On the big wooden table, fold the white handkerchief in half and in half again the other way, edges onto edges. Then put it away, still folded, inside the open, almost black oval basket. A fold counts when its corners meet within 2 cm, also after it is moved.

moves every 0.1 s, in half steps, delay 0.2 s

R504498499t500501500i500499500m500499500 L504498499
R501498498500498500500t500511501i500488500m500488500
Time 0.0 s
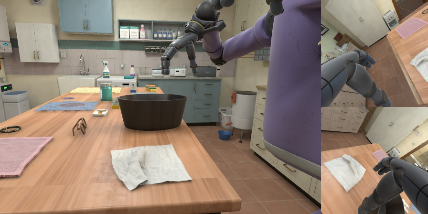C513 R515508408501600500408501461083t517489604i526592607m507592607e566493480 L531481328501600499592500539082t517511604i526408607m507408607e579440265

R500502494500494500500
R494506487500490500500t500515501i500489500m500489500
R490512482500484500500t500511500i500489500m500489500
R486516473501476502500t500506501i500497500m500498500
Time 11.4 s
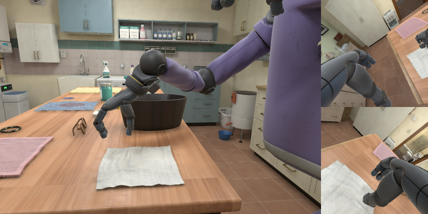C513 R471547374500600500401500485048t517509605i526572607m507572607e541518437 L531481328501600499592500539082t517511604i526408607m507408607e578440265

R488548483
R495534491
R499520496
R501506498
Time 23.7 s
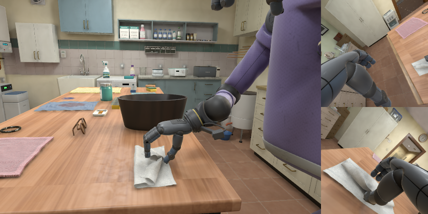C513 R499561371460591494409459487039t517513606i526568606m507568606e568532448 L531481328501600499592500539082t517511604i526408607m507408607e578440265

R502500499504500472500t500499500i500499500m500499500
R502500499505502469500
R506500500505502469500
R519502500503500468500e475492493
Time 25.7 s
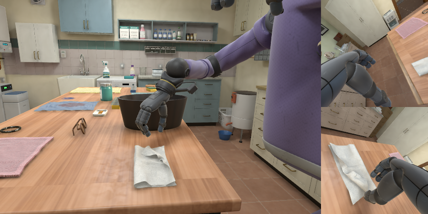C513 R494551393500600500420500440036t517515606i526566607m507566607e557505468 L531481328501600499592500539082t517511604i526408607m507408607e578440265

R484492515500490500500
R495496506
hold
hold
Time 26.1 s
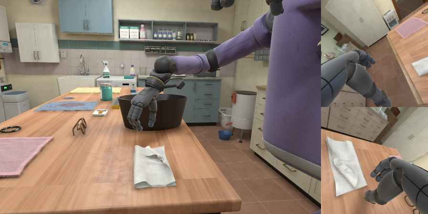C513 R488549399501600500427500432036t517515606i526566607m507566607e555500470 L531481328501600499592500539082t517511604i526408607m507408607e578440265

hold
hold
R504498499
hold
R504498499
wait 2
R505498494500496500500t500506500i500494500m500494500
R507498489500494500500t500512500i500488500m500488500
R509498483502488499500t500512500i500488500m500488500
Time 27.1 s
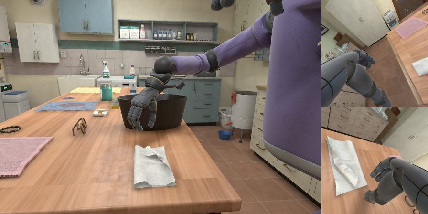C513 R488550399501600500427501432036t517515606i526566607m507566607e555500470 L531481328501600499592500539082t517511604i526408607m507408607e578440265

R513500473504482499500t500506500i500495500m500495500
R516500464506474498500t500508498i500495498m500497499
R521502458506470498500t500504500i500496500m500496500
R521502454506468498500t501508497i500494498m500497499
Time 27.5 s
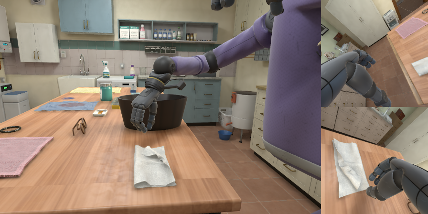C513 R490550395501600501433502425013t517526606i526554607m507554607e553502468 L531481328501600499592500539082t517511604i526408607m507408607e578440265

R521502452505466496500t500500501i500498501m500498501
R521502452505464496500t500507498i500495498m500498499
R521504454506466498500t499497501i500501501m500501501
R521504454506466498500t499498501i500501501m500501501
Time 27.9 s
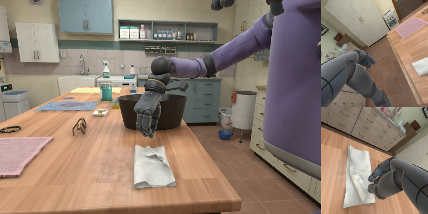C513 R493551387502600505450506413003t517532604i526550606m507550606e549506462 L531481328501600499592500539082t517511604i526408607m507408607e578440265

R520508456506468498500
R519518459503476497500
R517528466503486497500
R513532479
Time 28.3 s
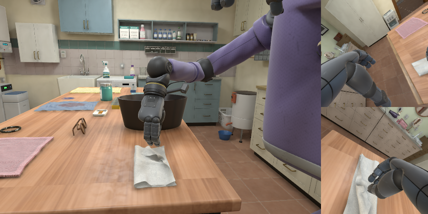C513 R497552377502599510475510404004t517531605i526550607m507550607e544509454 L531481328501600499592500539082t517511604i526408607m507408607e578440265

R507532489
R503526497
R502518499
R502508499
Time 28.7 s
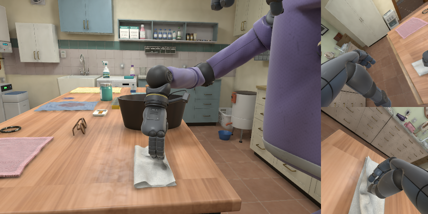C513 R500559371502599512484512402005t516530606i526551607m507551607e544513449 L531481328501600499592500539082t517511604i526408607m507408607e578440265

hold
hold
hold
hold
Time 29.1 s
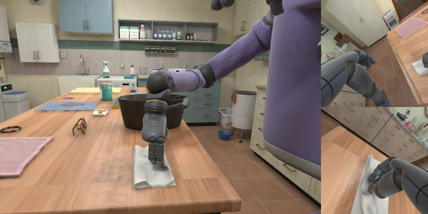C513 R500563371502599512484512402005t516530606i526551607m507551607e544514448 L531481328501600499592500539082t517511604i526408607m507408607e578440265

hold
R502496501
hold
R502496499
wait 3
R502498499
hold
R502500499
R504500499
R504500499
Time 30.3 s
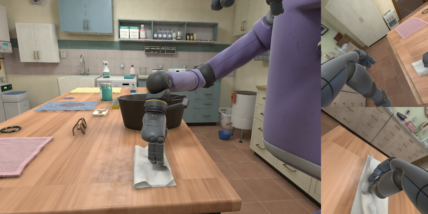C513 R500563371502599512484512402005t516530606i526551607m507551607e544514448 L531481328501600499592500539082t517511604i526408607m507408607e578440265

R504500499
hold
hold
hold
